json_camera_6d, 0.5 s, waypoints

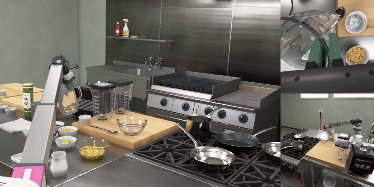R -438 -39 2055, 25 81 52, 85 8 -53, 11. Camera 655, 3 -98 -21
{"arm": {"position": [-0.438, -0.039, 2.055], "rotation": [0.469, -0.577, 0.669, 0.846, 0.075, -0.528], "gripper": 0.011}}

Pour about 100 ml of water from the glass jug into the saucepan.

{"arm": {"position": [-0.379, -0.088, 1.959], "rotation": [0.560, -0.550, 0.619, 0.775, 0.085, -0.626], "gripper": 0.000}}
